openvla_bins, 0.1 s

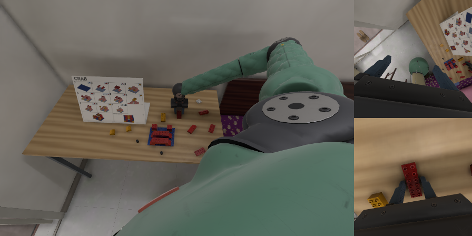R 15 -39 1031, 0 58 81, 100 1 0, 41. L -675 -64 331, 0 58 82, 78 -51 37, 110. Head -39 54. Camera 1552, 0 -58 -82

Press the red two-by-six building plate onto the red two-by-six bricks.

128 127 128 128 128 128 1 128 128 128 128 128 128 255 128 128
